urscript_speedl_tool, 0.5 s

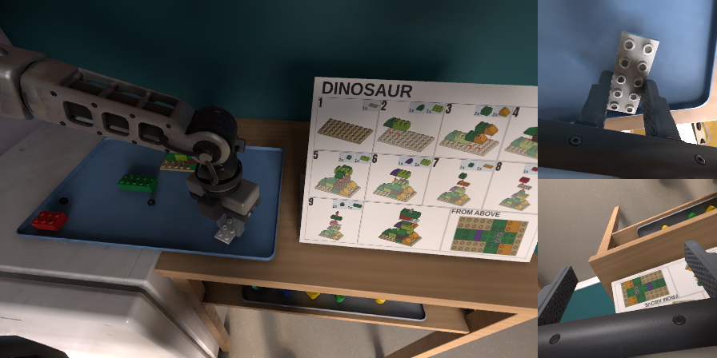R 351 202 61, 0 100 0, -97 0 26, 110. L -74 400 265, 0 100 0, 88 0 -47, 31. Base. Head 15 46. Camera 434, 0 72 70, 100 0 0

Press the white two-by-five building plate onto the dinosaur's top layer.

speedl(in_tool([0.000, 0.000, 0.000, 0.00, 0.00, 0.00]), a=5) # right
rq_move(0) # right
speedl(in_tool([0.128, -0.172, -0.148, 0.00, 0.00, 1.03]), a=5) # left
rq_move(207) # left
set_base([0.000, 0.000, 0.000])
set_head([0.00, 0.00])
